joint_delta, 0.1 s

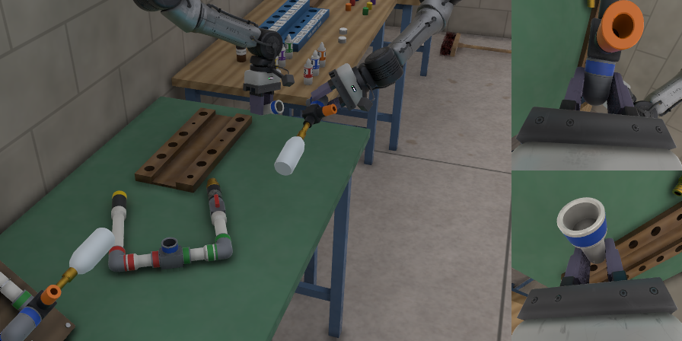R joints 39 56 -113 121 11 -71 73, 208 -288 954, 18 -17 -97, 39 -89 23, 25. L joints 41 2 -83 65 105 -43 5, 372 -202 1024, -32 -81 -49, -25 -43 87, 34. Torso joints 639. Base. Camera 1591 -951 1730, -77 36 -53, 44 90 -3

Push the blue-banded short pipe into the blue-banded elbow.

R541463518488531475467476 L499500501499501501496466 B500500500
